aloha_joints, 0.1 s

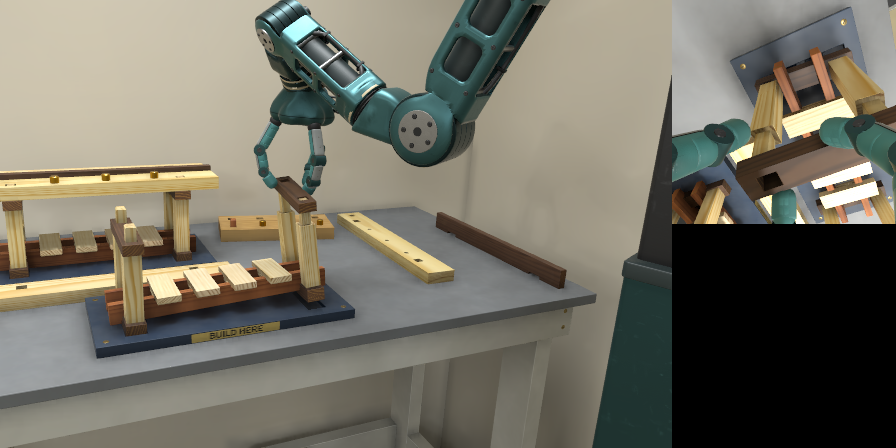R joints -11 18 105 -41 -112 -113, 475 14 195, 2 5 -100, -25 97 5, 56, tips 0 -34 153, 31 18 153, -33 19 153. Torso joints 812. Base. Camera -241 720 425, 64 -72 -28, -74 -67 5
[-0.186, 0.322, 1.834, -0.712, -1.962, -1.973, 0.38, 0.000, -0.034, 0.153, 0.031, 0.018, 0.153, -0.033, 0.019, 0.153, 0.812, 0.000, 0.000, 0.000]

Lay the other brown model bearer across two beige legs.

[-0.174, 0.429, 1.661, -0.758, -1.985, -1.714, 0.42, 0.000, -0.035, 0.152, 0.036, 0.021, 0.152, -0.036, 0.020, 0.152, 0.812, 0.000, 0.000, 0.001]
